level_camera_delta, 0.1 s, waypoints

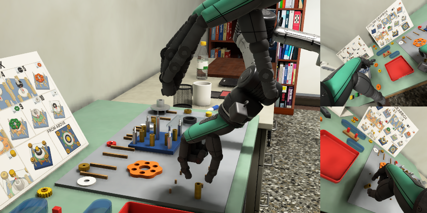R 82 347 683, 0 100 0, -92 0 38, 15, tips 15 26 125, 15 68 126, 6 43 74, -10 40 66, -21 39 60. L 74 101 434, 0 100 0, 98 0 -22, 96, tips 15 12 123, 21 -106 124, 4 -106 125, -13 -107 122, -28 -104 102. Base. Camera 408, 0 28 96, 100 -1 0

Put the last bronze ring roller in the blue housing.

R500523501500500501499t500500500i499499500m500500500r500500499l499500500 L500499500500500500500 B500500500
